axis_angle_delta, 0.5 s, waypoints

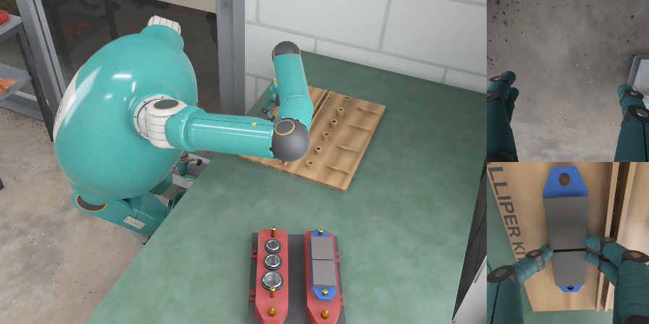R 413 -106 878, 1 0 -100, 85 -52 0, 40, tips 0 -28 145, 12 29 146, -12 29 146. L 85 354 217, 0 0 -100, 0 -100 0, 126, tips 0 75 145, 12 -74 147, -12 -74 147. Base. Camera 191 -1252 1812, 7 73 -68, 100 -10 0

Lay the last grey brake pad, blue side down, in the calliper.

right position: -1.5 -5.5 5.6; rotation: 0.00 0.03 1.00 2.3; gripper: 2.5; thumb: 0.0 3.0 -1.2; index: 0.0 -2.5 -0.8; middle: 0.0 -2.2 -0.7
base: 0.0 0.0 0.0
